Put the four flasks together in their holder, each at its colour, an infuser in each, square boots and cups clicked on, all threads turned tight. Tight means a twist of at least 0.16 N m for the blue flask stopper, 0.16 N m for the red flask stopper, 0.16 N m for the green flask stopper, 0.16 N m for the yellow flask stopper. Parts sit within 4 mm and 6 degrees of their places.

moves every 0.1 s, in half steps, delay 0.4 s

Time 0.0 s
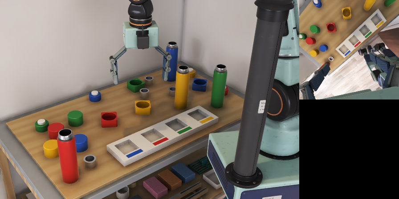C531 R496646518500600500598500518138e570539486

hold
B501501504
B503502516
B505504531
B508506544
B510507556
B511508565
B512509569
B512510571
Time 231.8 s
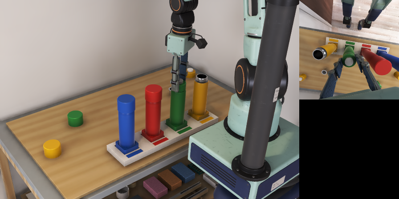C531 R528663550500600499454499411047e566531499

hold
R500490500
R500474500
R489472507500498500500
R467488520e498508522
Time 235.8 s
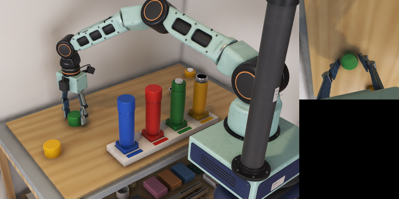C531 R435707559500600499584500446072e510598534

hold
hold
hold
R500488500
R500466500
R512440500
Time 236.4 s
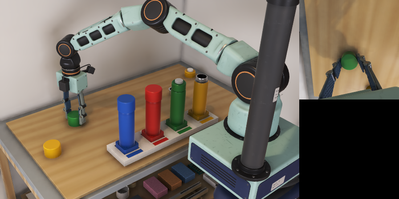C531 R435707559500600499584500446055e510598534

R532420501e539434509
R557416502e559418514
R582426503e573410514
R598438500e581412509
R606442498498500496500e585418502
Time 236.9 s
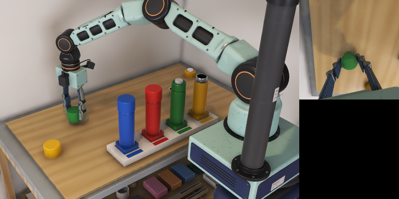C531 R436700559500600500584500446054e512593534

R607444497497498493500
R604444495495494492500
R604444490495492490500
R602442486494490487500
R602442486492488486500e564454475
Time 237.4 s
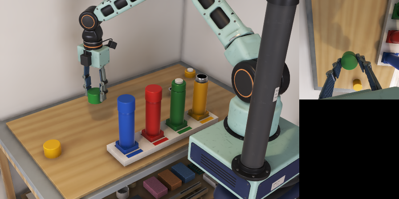C531 R458680560499600500584501446054e533568536

R604442486492488486500e564458471
R607448485491490488500e559458463
R606452482491490488500e556458457
R608460483493492489500e554460453
R608468483495494490500e550462448
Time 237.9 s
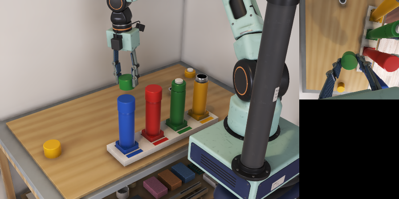C531 R486664557507600496588492453054e552551530

R595478485495494492500
R573488488
R542496492
R515500498
hold
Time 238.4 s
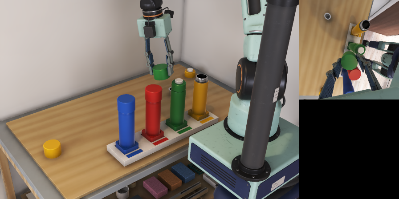C531 R515652553517598492590482461054e568539516

R500500500
hold
R500510500
R501530503
R502534501
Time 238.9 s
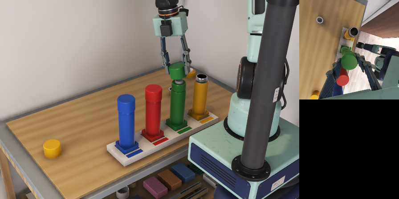C531 R526650551519598491591479463054e572535510

R505520499
R508508495503500507500
R509508496508500519500
R508512498510500527500
R505516499511502525500e526484464
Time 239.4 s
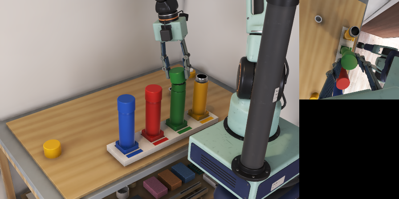C531 R526655551519598491591479463054e572537513

R503520499507502516500e518494485
R500520500
R498516499
R498514499500498500500
R500510500
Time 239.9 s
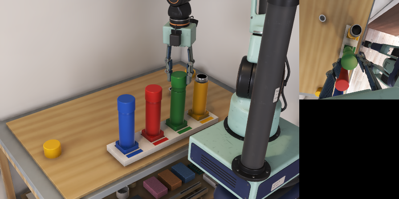C531 R528658550502600498592497462054e577533504

hold
hold
R500512500
R500518500
R503514499
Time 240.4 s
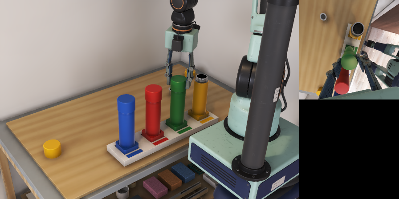C531 R528662550499600499593501462054e578533506

R503508499
R500506500
hold
hold
R500494500500498500500
R500484500500494500500
